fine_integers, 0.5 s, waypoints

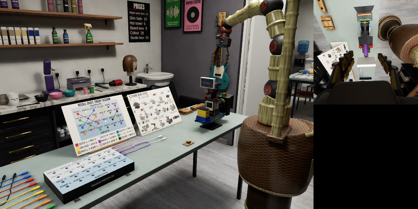R 473 -225 465, 4 25 -97, -99 12 -1, 80. Base. Camera -240 1340 629, 61 -74 -27, -77 -64 -1
47302,-22520,46540,-19495,21908,2412,7951,0,0,0

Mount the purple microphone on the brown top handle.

done
